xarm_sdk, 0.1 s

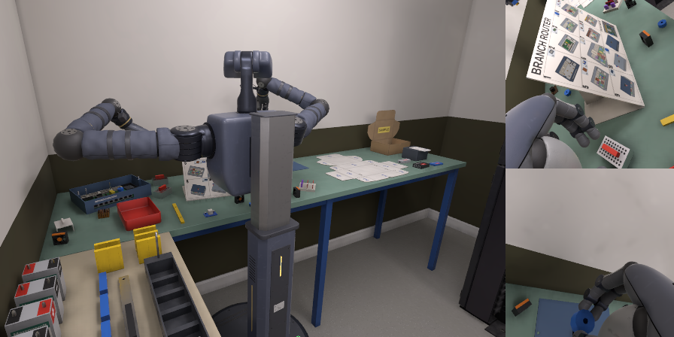R 510 -346 324, -1 0 -100, 87 -50 -1, 18, tips 15 30 124, 23 64 125, 6 62 125, -10 43 56, -22 42 51. L 412 292 226, -1 0 -100, -4 100 0, 30, tips 15 -24 125, 24 -70 125, 6 -69 126, -10 -40 66, -21 -39 59. Base. Camera -839 536 547, 81 -51 -31, -53 -85 1
right.set_servo_cartesian([509.5, -346.2, 324.1, -179.6, 0.3, 60.3])
right.set_gripper_position(161)
right.move_thumb(15.1, 29.8, 124.0)
right.move_index(23.2, 64.2, 124.8)
right.move_middle(5.7, 61.7, 124.8)
right.move_ring(-10.1, 43.2, 55.6)
right.move_little(-22.1, 42.2, 51.0)
left.set_servo_cartesian([411.6, 291.5, 226.2, -179.9, -0.5, -177.4])
left.set_gripper_position(265)
left.move_thumb(15.5, -24.5, 124.7)
left.move_index(23.6, -69.7, 125.4)
left.move_middle(5.9, -69.2, 125.8)
left.move_ring(-9.5, -40.1, 66.1)
left.move_little(-21.1, -39.4, 59.2)
base.move(0.0, 0.0, 0.0)

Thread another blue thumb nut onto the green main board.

right.set_servo_cartesian([502.7, -346.2, 327.5, -180.1, 0.1, 60.3])
right.set_gripper_position(31)
right.move_thumb(16.0, 43.0, 120.2)
right.move_index(22.5, 58.5, 123.1)
right.move_middle(5.7, 55.8, 122.3)
right.move_ring(-10.2, 43.5, 55.3)
right.move_little(-21.7, 42.2, 51.1)
left.set_servo_cartesian([405.0, 292.2, 229.0, -179.9, 0.0, -177.4])
left.set_gripper_position(268)
left.move_thumb(16.1, -24.5, 124.2)
left.move_index(23.6, -70.2, 125.9)
left.move_middle(5.9, -69.1, 125.8)
left.move_ring(-9.9, -40.7, 65.5)
left.move_little(-20.9, -39.5, 59.2)
base.move(-45.3, 0.0, 0.0)
